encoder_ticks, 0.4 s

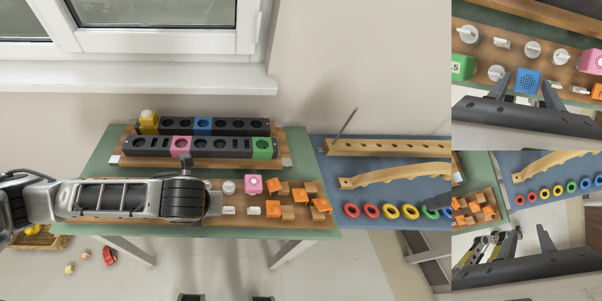R joints 82 110 -87 138 -97 76 -151, 268 -392 207, 17 0 -98, 0 -100 0, 40. L joints 44 30 -85 128 27 -99 90, 311 69 69, 35 0 -94, 0 -100 0, 64. Torso joints 453. Base. Head 2 52. Camera 116 2 539, 62 2 -78, 3 -100 0
2985,3297,1052,3616,947,2916,330,40,2550,2394,1082,3506,2352,923,3068,64,453,0,0,2048,2066,2635

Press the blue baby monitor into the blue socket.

2985,3297,1052,3616,946,2915,330,40,2546,2395,1078,3500,2345,931,3067,64,453,0,0,2048,2066,2634
